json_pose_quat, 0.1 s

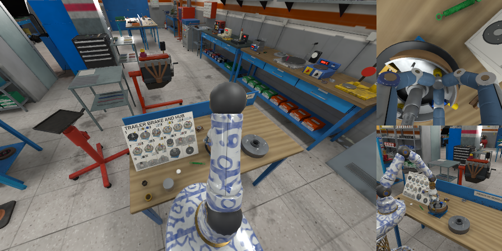R 439 -176 928, 4 3 -100, 96 27 4, 14, tips 0 -16 131, 12 7 132, -13 7 131. Base. Head -18 46. Camera 17 126 1615, 66 -21 -72, -31 -95 0
{"arm": {"position": [0.439, -0.176, 0.928], "rotation": [0.004, 0.605, 0.796, 0.023], "gripper": 0.014, "thumb": [0.000, -0.016, 0.131], "index": [0.012, 0.007, 0.132], "middle": [-0.013, 0.007, 0.131]}, "base": [0.000, 0.000, 0.000], "head": [-0.313, 0.799]}

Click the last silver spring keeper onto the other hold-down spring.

{"arm": {"position": [0.439, -0.175, 0.927], "rotation": [0.004, 0.605, 0.796, 0.022], "gripper": 0.000, "thumb": [0.000, -0.009, 0.127], "index": [0.002, 0.000, 0.124], "middle": [-0.004, 0.000, 0.124]}}
